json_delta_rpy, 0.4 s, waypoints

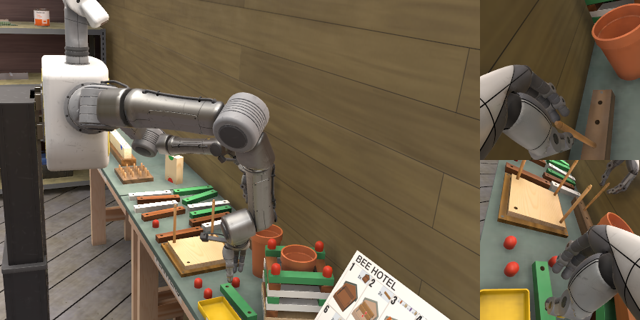R 446 -294 114, 0 0 -100, 42 91 0, 35, tips 14 25 134, 25 76 135, 6 76 135, -11 77 131. L 656 70 165, 0 0 -100, -71 71 0, 23, tips 15 -31 134, 25 -70 136, 7 -70 135, -11 -71 131. Camera -37 -1546 926, 34 88 -33, 94 -34 7

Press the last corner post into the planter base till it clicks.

{"right": {"position": {"x": -0.1, "y": 0.1, "z": 0.0}, "thumb": {"thumb_x": -0.1, "thumb_y": -0.4, "thumb_z": -0.8}, "index": {"index_x": 0.0, "index_y": 0.1, "index_z": 0.0}, "middle": {"middle_x": 0.0, "middle_y": -0.3, "middle_z": -0.1}, "ring": {"ring_x": 0.0, "ring_y": -0.4, "ring_z": -0.1}}, "left": {"position": {"x": -2.0, "y": 1.2, "z": -74.6}, "rotation": {"roll": 0.0, "pitch": -0.2, "yaw": 0.0}, "grip": 0.23, "thumb": {"thumb_x": 0.1, "thumb_y": -0.1, "thumb_z": 0.0}, "ring": {"ring_x": 0.0, "ring_y": -0.6, "ring_z": 0.0}}}
